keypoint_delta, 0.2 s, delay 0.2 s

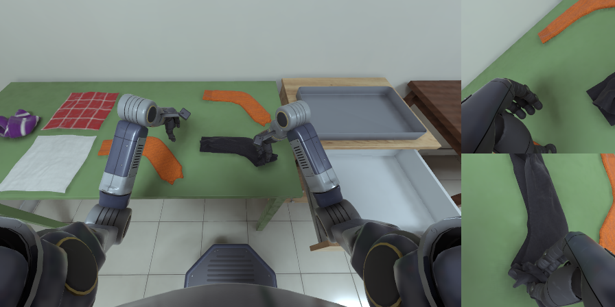R 130 566 362, 21 94 -28, -55 35 76, 4, tips 14 36 125, 19 54 126, 3 55 125, -13 50 122, -29 88 110. L -209 508 440, 0 100 0, 0 0 -100, 53, tips 15 -13 125, 21 -81 126, 4 -81 125, -13 -81 122, -27 -83 109. Base. Head 0 56. Camera 1412, 0 83 56, 100 0 0

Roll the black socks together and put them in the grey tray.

R468514544530464456538471445t506536482i500482492m501491496r501497500l501500500 L500500500500501496500501505t500500500i500500500m500500500r500500500l500500500 B500500500
